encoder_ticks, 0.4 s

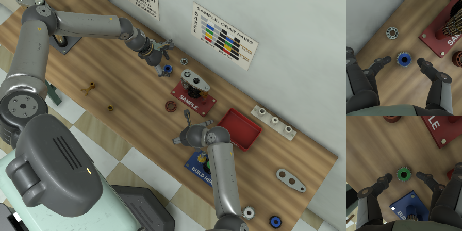R joints 42 15 -66 84 -68 -41 154, 472 56 35, 11 29 -95, 94 -34 1, 54, tips 0 -36 145, 23 102 129, 0 35 146, -23 103 129. L joints 66 57 -102 81 -30 1 161, 600 337 42, 36 -30 -88, -64 -77 0, 58, tips 0 39 145, 23 -102 129, 0 -37 146, -23 -103 129. Torso joints 874. Base. Camera 154 -229 1448, 22 26 -94, 76 -65 0
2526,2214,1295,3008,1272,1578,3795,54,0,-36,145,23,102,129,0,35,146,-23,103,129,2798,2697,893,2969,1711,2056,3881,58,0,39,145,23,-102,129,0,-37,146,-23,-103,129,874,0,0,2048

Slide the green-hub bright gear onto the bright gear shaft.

2515,2213,1286,2985,1310,1580,3760,39,0,-30,145,23,101,130,0,27,146,-23,103,129,2798,2697,893,2969,1711,2056,3881,60,0,40,145,23,-101,130,0,-37,146,-23,-103,129,874,0,0,2048
